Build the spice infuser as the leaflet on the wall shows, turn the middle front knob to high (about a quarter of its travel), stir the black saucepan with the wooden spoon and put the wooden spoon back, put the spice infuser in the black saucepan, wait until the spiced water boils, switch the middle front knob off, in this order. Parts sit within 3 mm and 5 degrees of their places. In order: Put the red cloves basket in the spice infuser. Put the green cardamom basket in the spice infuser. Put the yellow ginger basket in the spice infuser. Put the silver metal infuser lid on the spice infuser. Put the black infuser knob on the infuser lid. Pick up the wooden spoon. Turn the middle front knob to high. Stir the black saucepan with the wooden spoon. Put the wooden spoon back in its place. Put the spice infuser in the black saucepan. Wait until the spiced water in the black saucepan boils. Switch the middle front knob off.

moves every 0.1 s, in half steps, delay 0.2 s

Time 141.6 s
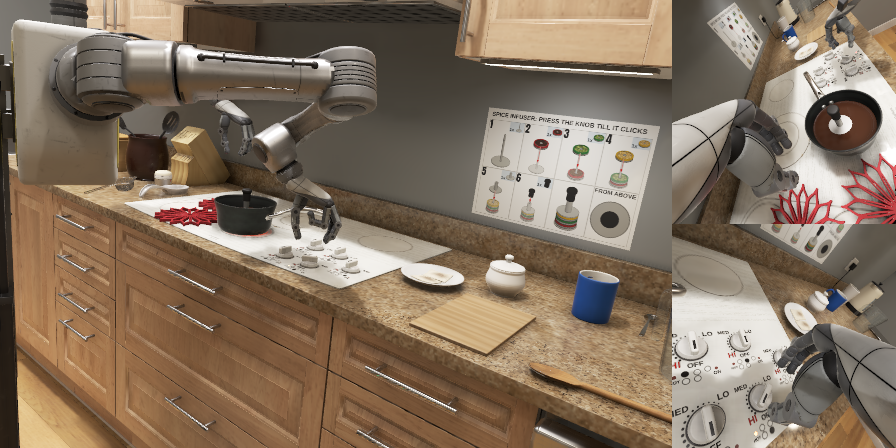C514 R491587563500600500600500501051t513517634i526584635m507584635r489543571e500498494 L424554662500600500403500525032t515473634i525425635m507425635r488425632e313491667

hold
hold
hold
hold
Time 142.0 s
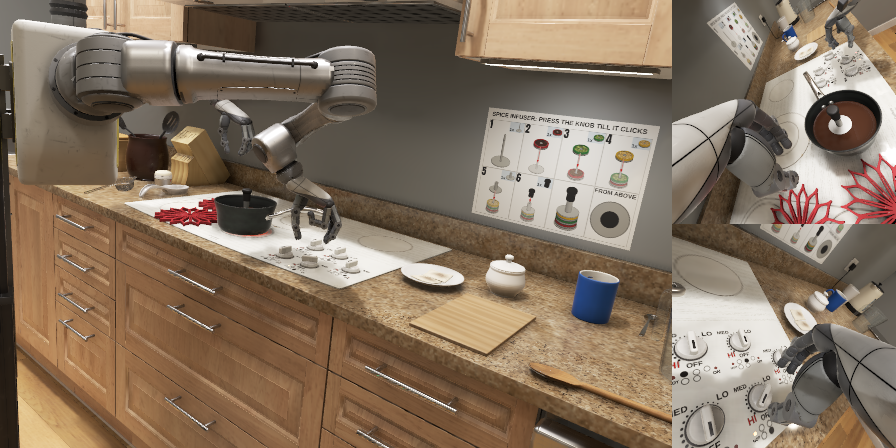C514 R491587563500600500600500501051t513517634i526584635m507584635r489543571e500498493 L424554662500600500403500525032t515473634i525425635m507425635r488425632e313491667

hold
R499498496
hold
hold
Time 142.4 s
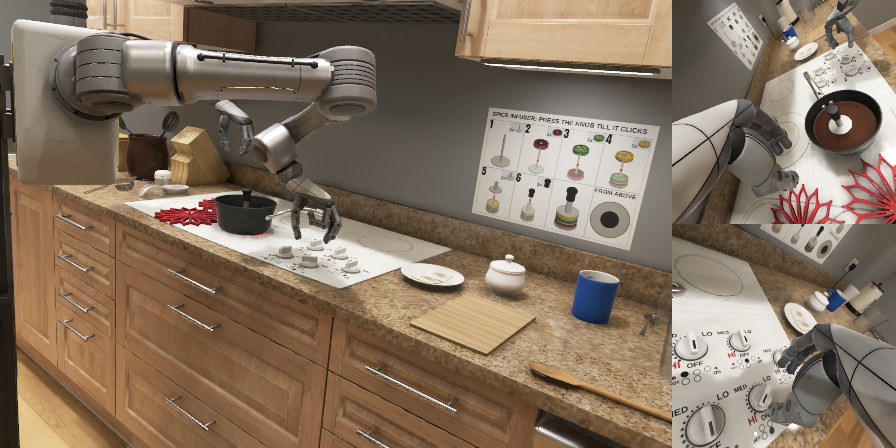C514 R491587563500600500600500501051t513517634i526584635m507584635r489543571e500498493 L424554662500600500403500525032t515473634i525425635m507425635r488425632e313491667

hold
hold
hold
hold
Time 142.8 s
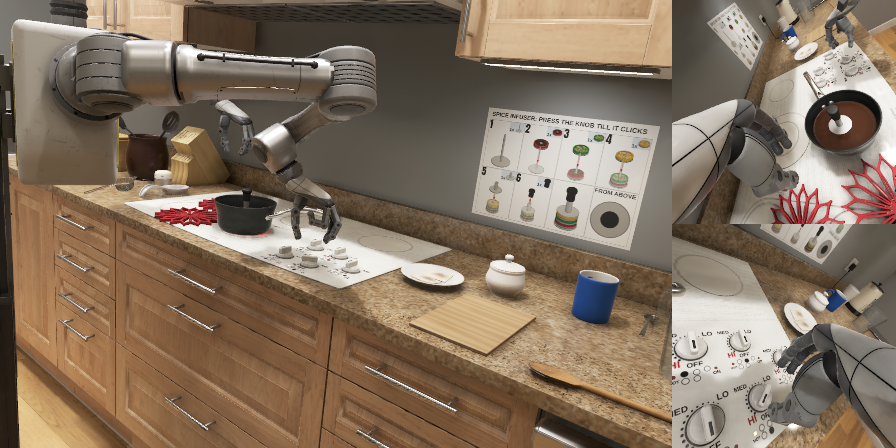C514 R491587563500600500600500501051t513517634i526584635m507584635r489543571e500498493 L424554662500600500403500525032t515473634i525425635m507425635r488425632e313491667

hold
hold
hold
hold
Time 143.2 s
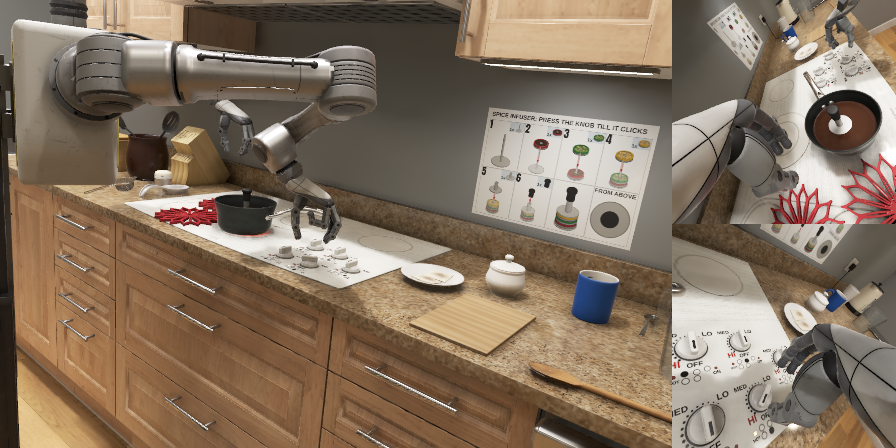C514 R491587563500600500600500501051t513517634i526584635m507584635r489543571e500498493 L424554662500600500403500525032t515473634i525425635m507425635r488425632e313491667

hold
hold
hold
hold
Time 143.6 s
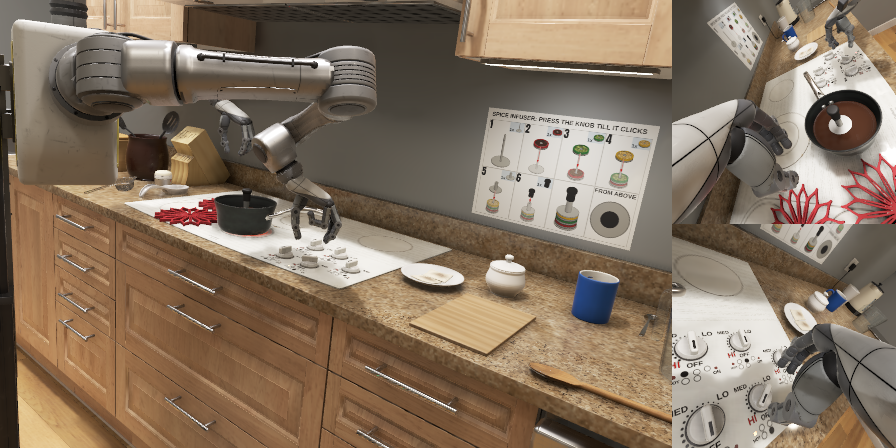C514 R491587563500600500600500501051t513517634i526584635m507584635r489543571e500498493 L424554662500600500403500525032t515473634i525425635m507425635r488425632e313491667

hold
hold
hold
hold
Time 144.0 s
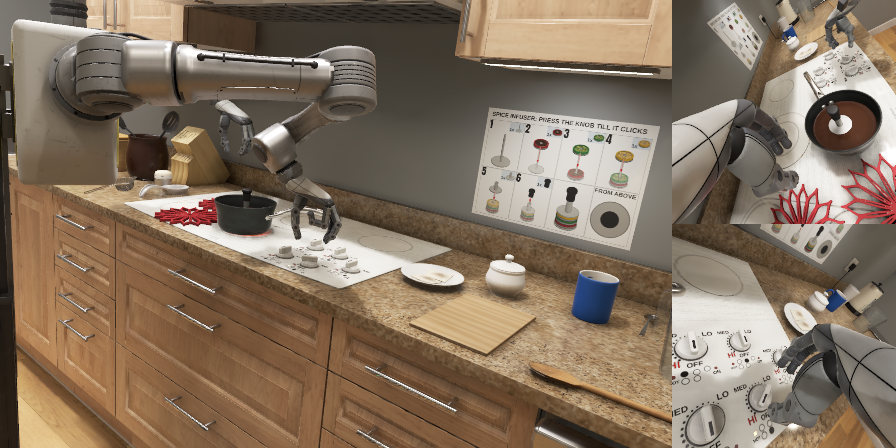C514 R491587563500600500600500501051t513517634i526584635m507584635r489543571e500498493 L424554662500600500403500525032t515473634i525425635m507425635r488425632e313491667

hold
hold
hold
hold
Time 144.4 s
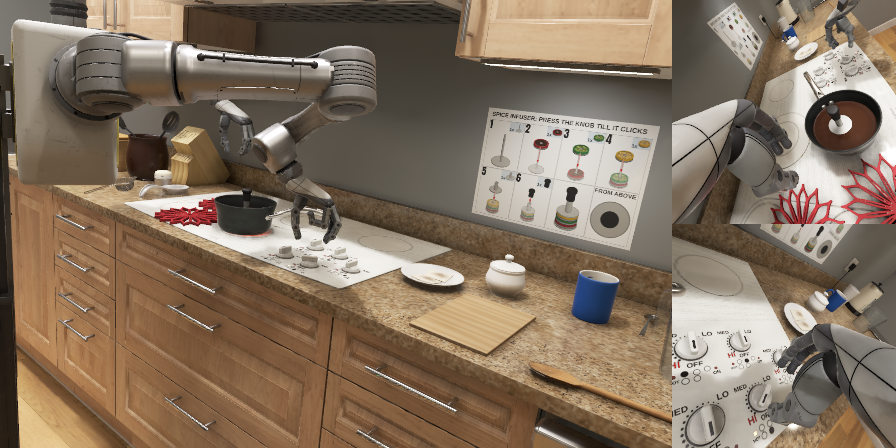C514 R491587563500600500600500501051t513517634i526584635m507584635r489543571e500498493 L424554662500600500403500525032t515473634i525425635m507425635r488425632e313491667

hold
hold
hold
hold
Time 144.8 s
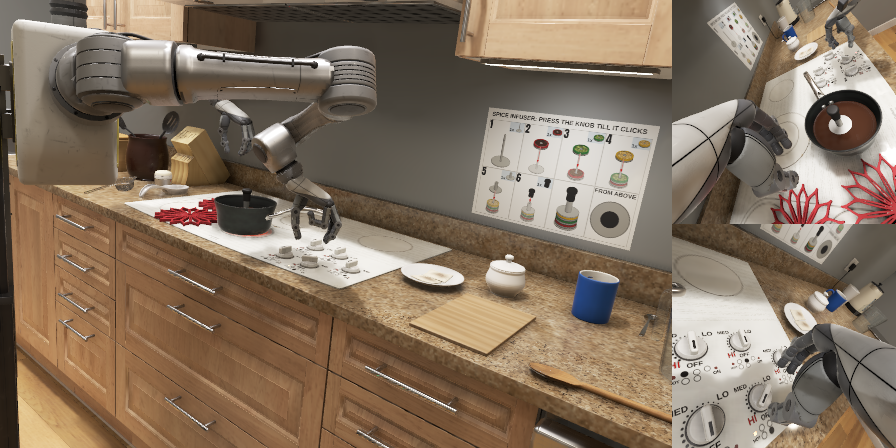C514 R491587563500600500600500501051t513517634i526584635m507584635r489543571e500498493 L424554662500600500403500525032t515473634i525425635m507425635r488425632e313491667

hold
hold
hold
hold
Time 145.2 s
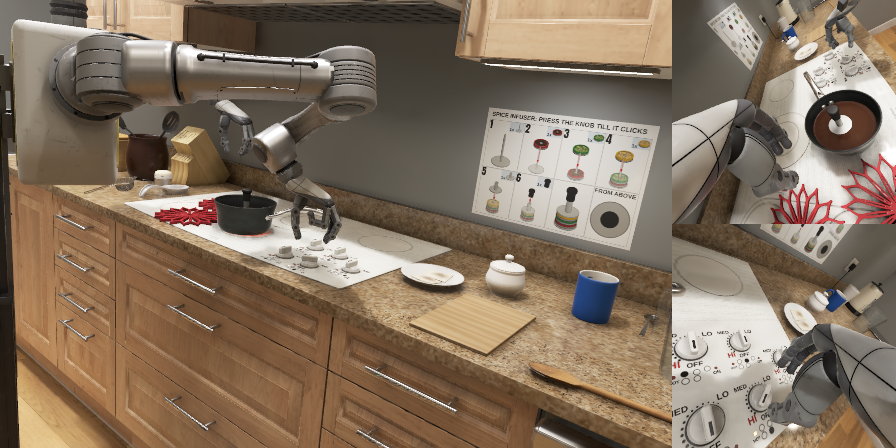C514 R491587563500600500600500501051t513517634i526584635m507584635r489543571e500498493 L424554662500600500403500525032t515473634i525425635m507425635r488425632e313491667

hold
hold
hold
hold
